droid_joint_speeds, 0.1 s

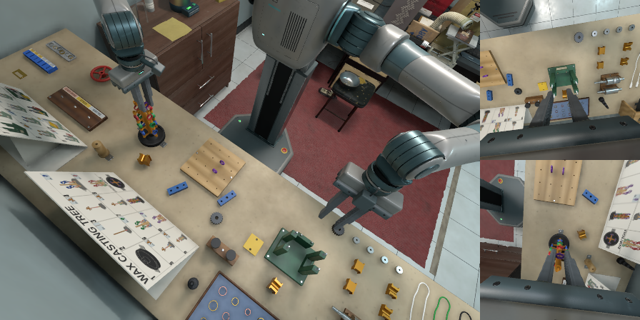R joints 102 38 -98 101 -83 88 -27, 624 -198 1069, 1 -3 -100, 100 0 1, 21. L joints 107 70 -96 108 -91 86 -143, 606 455 1120, 26 0 -97, 0 100 0, 35. Torso joints 759. Base. Camera 906 287 1696, -44 -18 -88, -58 81 12

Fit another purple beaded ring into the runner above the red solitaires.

[-0.01, 0.01, -0.01, 0.04, -0.01, -0.01, 0.03, 1.00, 0.00, 0.00, 0.00, 0.00, 0.00, 0.00, 0.00, 0.73, 0.000, 0.000, 0.000, 0.00]
